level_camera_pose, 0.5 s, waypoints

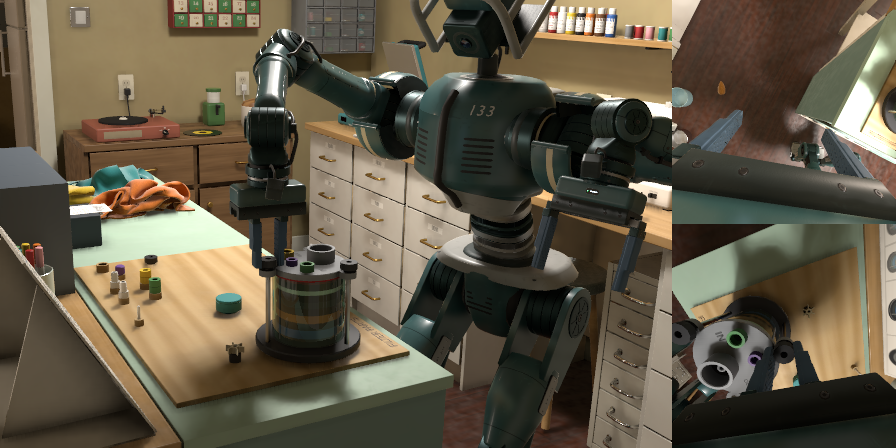R -98 408 1238, 0 100 0, -91 0 -41, 26. L 335 354 1051, -25 94 -24, -69 0 72, 110. Base. Camera 575, 1 27 96, 100 -2 0
R476602560500600500409500459026 L584589513475594476431500572110 B500500500

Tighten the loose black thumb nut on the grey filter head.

R476602560500600500408500460041
